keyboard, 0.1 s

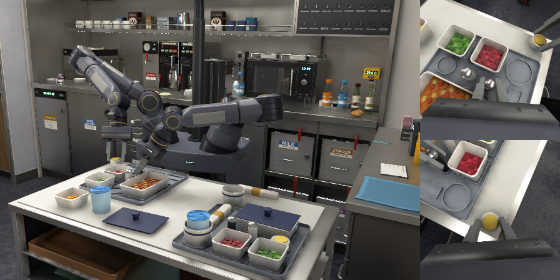R -347 458 1382, 1 90 -44, -100 0 -3, 43. L -233 447 1228, -54 84 7, 13 0 99, 21. Base. Camera 491, 1 26 96, 100 -2 0

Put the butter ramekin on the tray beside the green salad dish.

R> x4 L> z17
